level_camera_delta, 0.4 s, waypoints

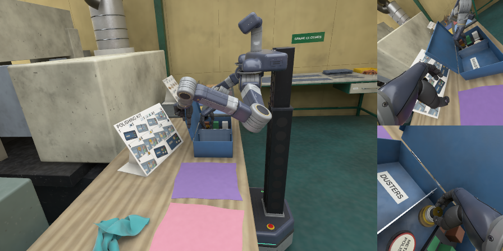R 88 513 1336, 0 100 -1, -98 0 -17, 21, tips 15 28 124, 25 64 126, 6 64 125, -10 43 56, -22 42 51. L -32 337 949, -3 98 17, 19 18 -97, 55, tips 15 -12 124, 24 -82 125, 6 -82 125, -10 -40 66, -21 -40 60. Base. Camera 603, -3 35 94, 100 8 0

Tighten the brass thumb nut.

R501500501501535500485t502515496i498491497m500493497r500500500l501500500 L500500500500500500501t500501500i500500500m500501500r500500500l500500500 B500500500
